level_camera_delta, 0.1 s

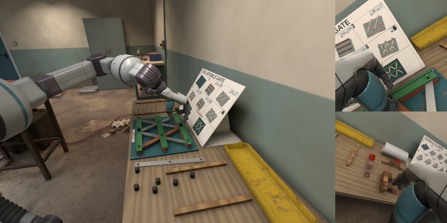R -190 252 58, 0 100 0, 99 0 -17, 119, tips 21 -14 152, 30 130 154, 6 130 155. L 47 350 629, 7 100 1, -98 7 -17, 14, tips 21 -34 153, 23 -82 155, 9 -54 93. Camera 424, -1 43 90, 100 2 0

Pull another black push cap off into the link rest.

R500500499500500500500 L508504525500500500499t500501500i500500500m500501500
